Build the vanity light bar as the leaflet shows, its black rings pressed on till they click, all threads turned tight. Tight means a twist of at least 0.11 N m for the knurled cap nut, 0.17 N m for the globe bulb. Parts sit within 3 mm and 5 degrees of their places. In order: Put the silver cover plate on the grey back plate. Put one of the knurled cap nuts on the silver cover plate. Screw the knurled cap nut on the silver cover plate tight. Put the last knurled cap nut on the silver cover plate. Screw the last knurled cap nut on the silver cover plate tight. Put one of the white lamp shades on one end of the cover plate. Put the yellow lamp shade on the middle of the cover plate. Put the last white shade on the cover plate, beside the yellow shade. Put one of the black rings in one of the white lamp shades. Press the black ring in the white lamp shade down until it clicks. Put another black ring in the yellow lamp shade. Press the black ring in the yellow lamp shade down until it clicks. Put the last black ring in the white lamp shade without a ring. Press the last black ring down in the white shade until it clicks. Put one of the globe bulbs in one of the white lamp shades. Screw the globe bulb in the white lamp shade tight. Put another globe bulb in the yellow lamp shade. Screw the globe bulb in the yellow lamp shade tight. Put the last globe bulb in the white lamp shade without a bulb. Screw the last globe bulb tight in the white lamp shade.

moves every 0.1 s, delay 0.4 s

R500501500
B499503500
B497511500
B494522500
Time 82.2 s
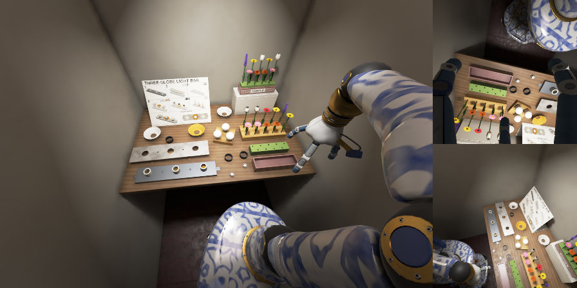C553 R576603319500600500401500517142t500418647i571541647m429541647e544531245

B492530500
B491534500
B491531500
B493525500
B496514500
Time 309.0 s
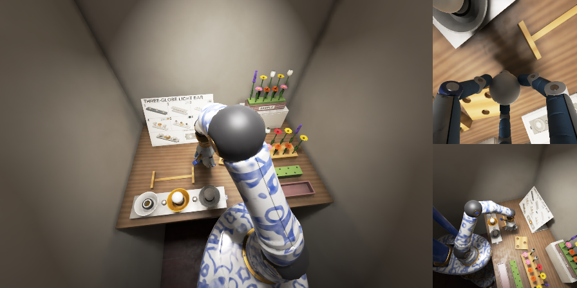C552 R487664346500600500438500578047t500469646i527516647m472516646e510547290

R460498472499449500500
R460499472500449500500
R460499473500449500500
R460499473500449500500
R460500473500449500500
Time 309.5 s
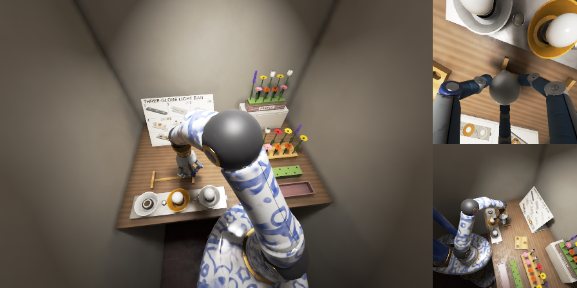C553 R464662330500600500401500488047t500469646i527516647m472516646e507547285

R460501472500449500500
R460501472500449500500e484512501
R460502473500449500500e482514501
R461503473500450500500
R464505475500454500500
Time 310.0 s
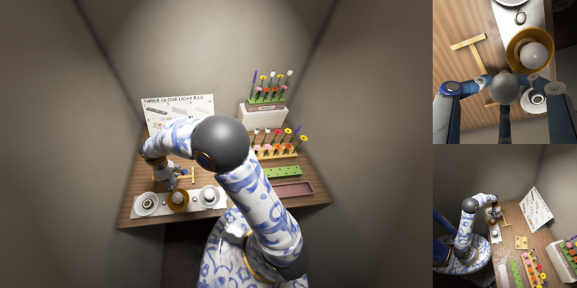C553 R443661316500600500450500414047t500469646i527516647m472516646e501551286

R470506479500460500500
R478508485500470500500
R486509490500479500500
R493506495500489501500
hold
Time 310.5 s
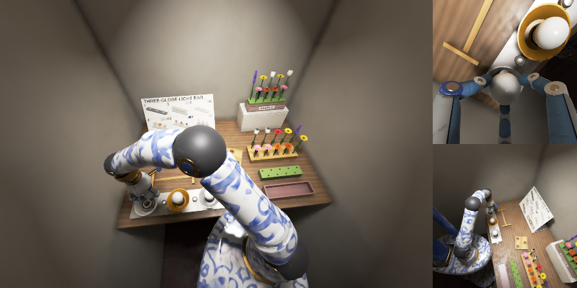C553 R425662303500600500527500404047t500469646i527516647m472516646e493557287

hold
hold
R501504500
R501506500
R501508500m511495496
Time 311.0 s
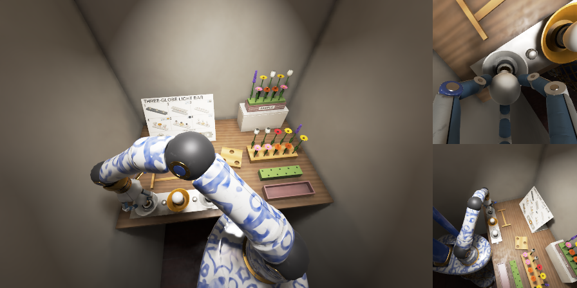C553 R418665298500600500558500418047t500469646i527516647m472516646e489562288

R501509500
R501510500
R500510500
R500510500
R500509501500504500500
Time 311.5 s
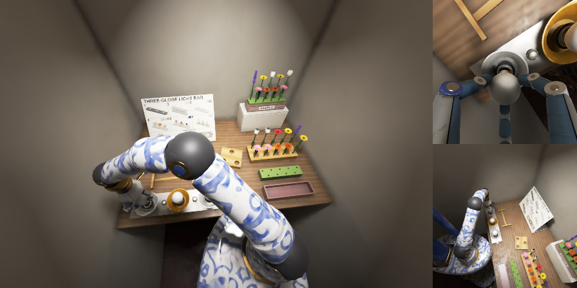C553 R419667298500600500557500418047t500469646i527516647m473516646e489563289

R500506501500523500500
R501503500499543500500
R501503500500555500500e493497484
R501503500500558500500
R501503500500558500500
